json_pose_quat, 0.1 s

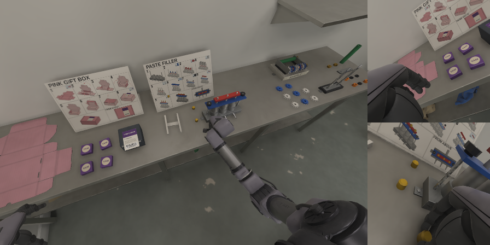R 479 -418 18, 0 0 -100, 82 -57 0, 13, tips 15 31 124, 22 59 125, 5 58 125, -11 40 65, -27 38 59. L 443 359 216, 0 0 -100, -100 0 0, 96, tips 15 12 123, 26 -105 124, 5 -106 125, -16 -106 122, -40 -102 103. Base. Head -34 58. Camera 217 -38 775, 44 -30 -85, -56 -83 0
{"right": {"position": [0.479, -0.418, 0.018], "rotation": [0.000, -0.885, -0.465, 0.001], "gripper": 0.013, "thumb": [0.015, 0.031, 0.124], "index": [0.022, 0.059, 0.125], "middle": [0.005, 0.058, 0.125], "ring": [-0.011, 0.040, 0.065], "little": [-0.027, 0.038, 0.059]}, "left": {"position": [0.443, 0.359, 0.216], "rotation": [0.000, -0.707, 0.707, 0.000], "gripper": 0.096, "thumb": [0.015, 0.012, 0.123], "index": [0.026, -0.105, 0.124], "middle": [0.005, -0.106, 0.125], "ring": [-0.016, -0.106, 0.122], "little": [-0.040, -0.102, 0.103]}, "base": [0.000, 0.000, 0.000], "head": [-0.592, 1.010]}

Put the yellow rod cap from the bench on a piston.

{"right": {"position": [0.479, -0.418, 0.026], "gripper": 0.000, "thumb": [0.017, 0.050, 0.117], "index": [0.021, 0.050, 0.122], "middle": [0.005, 0.051, 0.121], "ring": [-0.011, 0.040, 0.062], "little": [-0.027, 0.037, 0.057]}}
